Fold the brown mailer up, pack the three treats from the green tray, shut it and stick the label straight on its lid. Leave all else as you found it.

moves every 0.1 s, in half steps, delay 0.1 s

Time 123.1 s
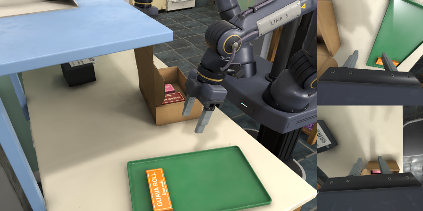C535 R481598500490599488596513526044e550525553 L520612385475596490539500408065e605526414

L465542437499424502500
L460540438499422502500
L457532439499424502500
L454526437498424499500
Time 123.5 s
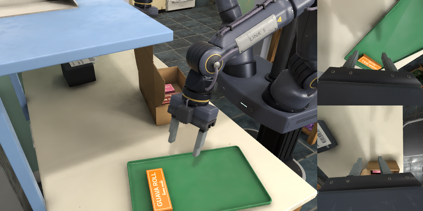C535 R481598500490599488596513526044e550525553 L513621372483596479580500440065e590531414

L452516436498424499500
L450512436499424502500
L455506440499432502500
L458504446497438501500
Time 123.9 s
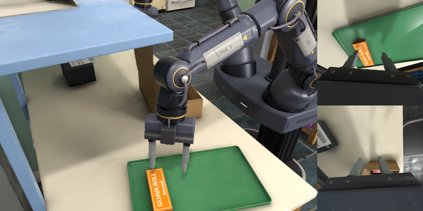C535 R481598500490599488596513526044e550525553 L503624359497596473599500490065e571544414

L469502461497452501500
L483500480499474502500
L497498494
hold
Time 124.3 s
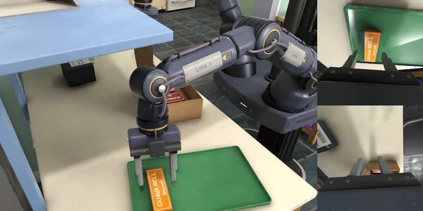C535 R481598500490599488596513526044e550525553 L497625352505596473598500517065e560560410

hold
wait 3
L501498503
hold
hold
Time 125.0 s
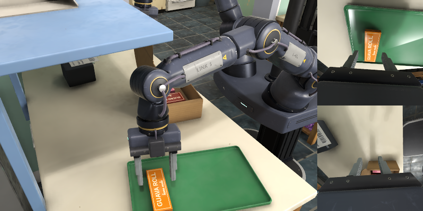C535 R481598501490599488596513526044e550525553 L497625352504596473599500517065e560560410

L502498501
L503500499500500500491
L505514496
L506530489
L507540486500498500500
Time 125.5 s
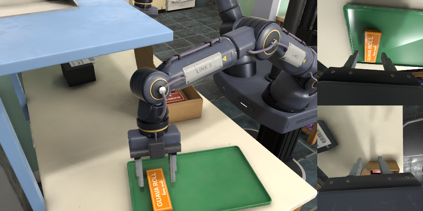C535 R481598501490599488596513526044e550525553 L497627352504596473599500517057e560561410

L506540485
L506528489
hold
hold
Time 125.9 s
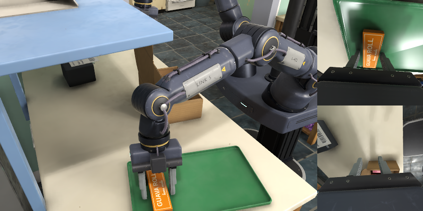C535 R481598500490599488596513526044e550525553 L498634349505596473598500518056e559564408

L502496501500500500478
hold
hold
hold
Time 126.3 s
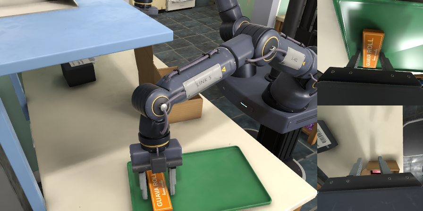C535 R481598500490599488596513526044e550525553 L498634349505596473598500518047e559564408

hold
hold
hold
L502498501500500500490
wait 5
L512472511
L522448523500506500500
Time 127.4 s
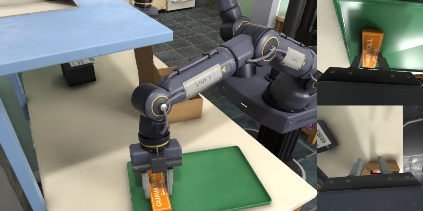C535 R481598500490599488596513526044e550525553 L498634349505596473598500518041e559564408

L531446536499532502500
L534470547500558500500
L541480560500574500500
L543484568501576498500
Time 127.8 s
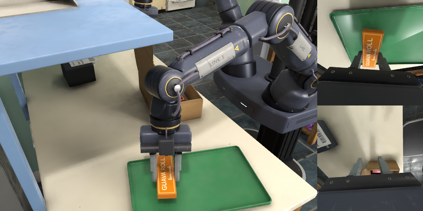C535 R481598501490599488596513526044e550525553 L503625355499596472600501497041e568549413

L547478574501576498500
L545474573501576498500
L543466568500574500500
L542460567502576501500
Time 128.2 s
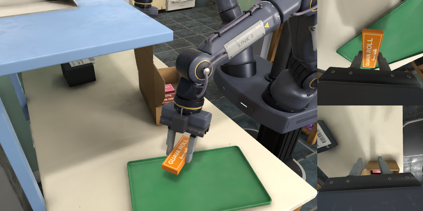C535 R481598501490599488596513526044e550525553 L512621370485596476584500446041e585533415

L538454570503576499500
L533456571501572498500
L521460585501558498500
L509468599500540500500
